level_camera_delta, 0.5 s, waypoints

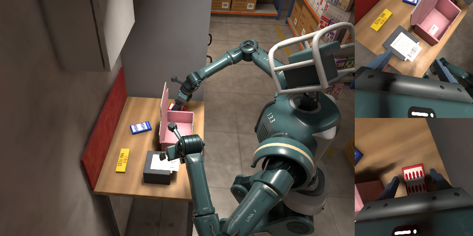R -5 960 1142, -45 88 11, 26 1 97, 82. L 5 801 671, -20 82 53, 93 -1 36, 110. Base. Camera 988, 1 68 73, 100 -1 0

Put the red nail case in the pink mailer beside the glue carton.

R499507500500499500472 L500500500 B500500500
